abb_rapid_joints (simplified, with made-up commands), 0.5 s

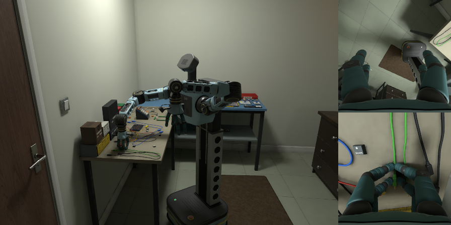R joints 83 34 -102 81 87 -74 3, 534 -175 814, -1 1 -100, 72 70 0, 0, tips 19 -6 129, 19 7 129, -19 10 130, -19 -10 130. L joints -5 121 22 102 123 -96 111, 410 368 1136, 0 0 -100, -1 -100 0, 112, tips 19 66 131, 19 -66 131, -19 -66 131, -19 66 131. Torso joints 669. Base. Camera 977 1369 1600, -44 -84 -31, -88 47 -1
T_ROB_R: MoveAbsJ [83.5,34.4,-101.6,81.2,87.2,-73.9,3.5], v10, fine, tool0;
T_ROB_R: g_MoveTo 0.0;
T_ROB_R: Set_thumb [18.8,-6.5,129.5];
T_ROB_R: Set_index [18.6,6.6,129.1];
T_ROB_R: Set_middle [-18.6,10.5,130.1];
T_ROB_R: Set_ring [-18.6,-10.3,130.0];
T_ROB_L: MoveAbsJ [-4.9,120.7,21.7,102.4,123.5,-96.4,111.3], v10, fine, tool0;
T_ROB_L: g_MoveTo 111.7;
T_ROB_L: Set_thumb [18.6,66.1,131.1];
T_ROB_L: Set_index [18.6,-66.1,131.0];
T_ROB_L: Set_middle [-18.6,-66.1,131.0];
T_ROB_L: Set_ring [-18.6,66.1,131.0];
Set_torso [669.5];
Set_base [0.0,0.0,0.0];

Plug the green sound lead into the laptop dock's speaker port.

T_ROB_R: MoveAbsJ [91.8,39.5,-98.9,87.9,91.8,-82.1,3.1], v150, fine, tool0;
T_ROB_R: Set_thumb [18.8,21.8,108.3];
T_ROB_R: Set_index [18.6,-32.7,94.0];
T_ROB_R: Set_middle [-18.6,-32.9,92.2];
T_ROB_R: Set_ring [-18.6,32.7,93.0];
T_ROB_L: MoveAbsJ [-4.8,120.7,21.8,102.2,123.6,-96.6,111.3], v10, fine, tool0;
Set_torso [668.1];
Set_base [-0.1,0.0,0.0];
